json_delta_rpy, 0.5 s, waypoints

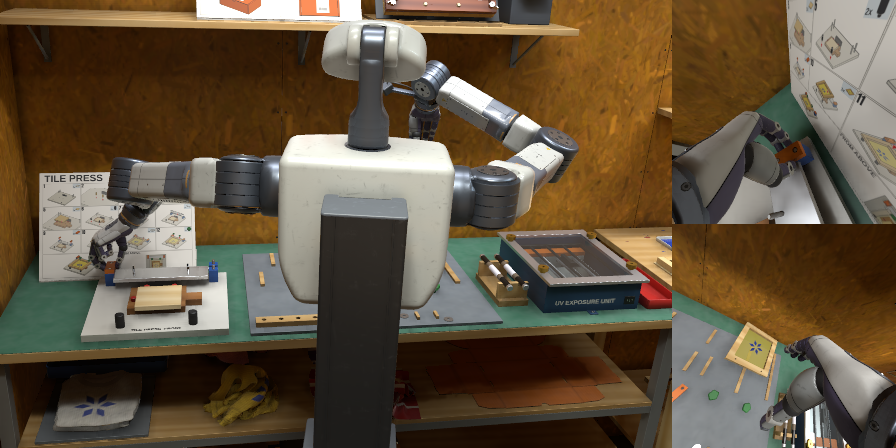R 609 -128 406, 0 0 -100, 100 0 0, 96, tips 15 -12 123, 21 106 124, 4 106 125, -13 107 122, -28 104 102. L 539 662 70, 0 1 -100, 22 -97 -1, 18, tips 15 -30 124, 24 -62 125, 5 -63 125, -10 -43 56, -22 -42 50. Base. Camera -1159 2 869, 93 3 -36, 5 -100 4

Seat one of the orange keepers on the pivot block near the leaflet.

{"right": {"position": {"x": 3.8, "y": 3.4, "z": -0.7}, "rotation": {"roll": -0.1, "pitch": 0.2, "yaw": 0.0}}, "left": {"position": {"x": 0.0, "y": 0.0, "z": 1.9}, "rotation": {"roll": -0.3, "pitch": 0.5, "yaw": -0.1}, "grip": 0.20, "thumb": {"thumb_x": 0.0, "thumb_y": 2.3, "thumb_z": 0.1}, "index": {"index_x": -0.3, "index_y": -2.3, "index_z": 0.0}, "middle": {"middle_x": 0.1, "middle_y": -2.3, "middle_z": 0.3}, "ring": {"ring_x": -0.1, "ring_y": -0.2, "ring_z": 0.0}, "little": {"little_x": 0.7, "little_y": 0.8, "little_z": 0.3}}, "base": {"forward": 0.0, "left": 0.1, "turn_left": 0.0}}
